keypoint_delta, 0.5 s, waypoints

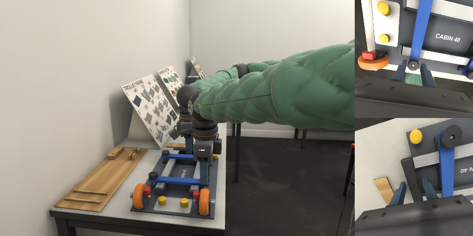R 35 390 868, 0 100 1, -19 1 -98, 42. L 68 365 624, 0 100 0, 24 0 97, 36. Base. Camera 1218, -1 29 96, 100 3 0

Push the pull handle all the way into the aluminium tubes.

R528404528 L515407460499501501499501501 B500500500
